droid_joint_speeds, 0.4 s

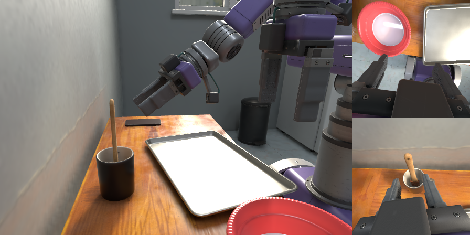R joints -51 96 -48 75 2 -18 44, 647 116 201, 80 18 -58, 23 -97 0, 46. L joints 7 39 -10 110 -27 29 9, 430 275 242, 0 0 -100, 0 -100 0, 94. Torso joints 151. Camera 646 606 333, -14 -94 -31, -99 14 2

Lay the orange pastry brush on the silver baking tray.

[-0.06, 0.17, -0.16, -0.05, 0.23, -0.12, 0.01, 0.51, 0.00, 0.00, 0.00, 0.00, 0.00, 0.00, 0.00, 0.00, 0.000]
